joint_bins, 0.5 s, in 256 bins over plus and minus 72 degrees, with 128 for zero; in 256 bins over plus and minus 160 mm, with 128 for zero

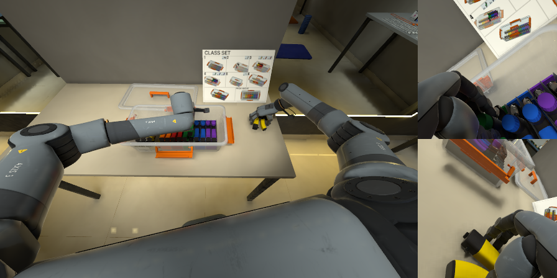R joints 37 56 -40 56 108 -64 -82, 593 -416 22, 4 -1 -100, 40 92 0, 75, tips 17 -2 124, 27 90 125, 6 90 125, -13 40 66. L joints 67 34 -85 93 35 -64 81, 615 -27 115, -1 2 -100, -99 13 2, 15, tips 17 -30 123, 25 -62 124, 6 -60 125, -14 -43 56. Torso joints 677. Base. Camera 120 -15 660, 55 -11 -83, -20 -98 0

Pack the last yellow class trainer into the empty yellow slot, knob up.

128 128 128 128 128 128 128 151 128 134 128 127 122 128 128 122 128 128 128 128 120 126 124 127 106 129 144 0 128 128 128 128 128 128 128 128 128 128 128 128 129 128 128 128
